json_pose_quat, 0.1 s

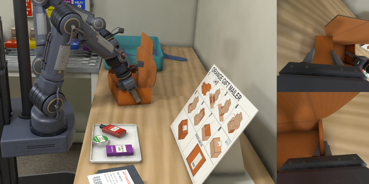R 452 -119 28, 46 1 -89, 3 -100 0, 9. L 434 145 117, 47 -37 -80, 2 -90 43, 56. Base. Camera 84 -1623 677, 22 90 -37, 97 -23 3
{"right": {"position": [0.452, -0.119, 0.028], "rotation": [0.003, -0.971, -0.013, -0.239], "gripper": 0.009}, "left": {"position": [0.434, 0.145, 0.117], "rotation": [0.211, 0.946, 0.066, 0.236], "gripper": 0.056}, "base": [0.000, 0.000, 0.000]}

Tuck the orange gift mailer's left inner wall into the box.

{"right": {"position": [0.453, -0.119, 0.028], "rotation": [0.003, -0.970, -0.012, -0.242], "gripper": 0.000}, "left": {"position": [0.434, 0.152, 0.095], "rotation": [0.279, 0.928, 0.080, 0.233]}}
